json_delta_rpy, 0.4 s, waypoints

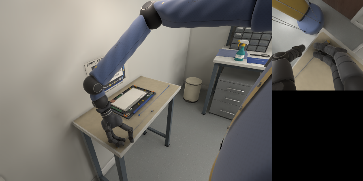R 592 42 831, -40 -9 -91, 66 66 -35, 25, tips 0 -52 177, 15 -3 167, -15 -5 167. Base. Camera 164 330 1468, 61 -59 -52, -72 -70 -5

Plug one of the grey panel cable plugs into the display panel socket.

{"arm": {"position": {"x": -17.7, "y": 14.2, "z": -2.8}, "rotation": {"roll": -0.1, "pitch": -0.1, "yaw": 2.9}, "grip": 0.21, "thumb": {"thumb_x": 0.0, "thumb_y": -0.8, "thumb_z": 0.4}, "index": {"index_x": 0.0, "index_y": -0.6, "index_z": 1.4}, "middle": {"middle_x": 0.0, "middle_y": 10.9, "middle_z": 6.0}}}
